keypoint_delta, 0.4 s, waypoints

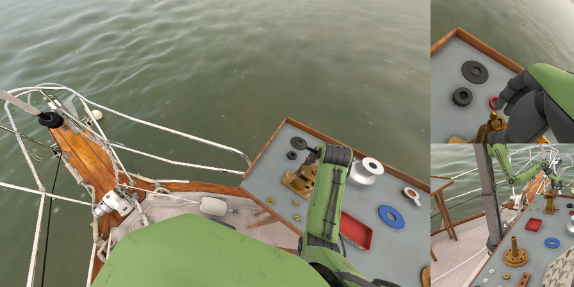R 430 585 296, 0 100 0, 71 0 70, 32, tips 15 24 125, 24 70 125, 6 70 125, -10 40 66. Base. Camera 772, 0 83 55, 100 0 0

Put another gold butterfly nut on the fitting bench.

R500500499510500510490500491t500509500i500493500m500493500r500500500 B500500500
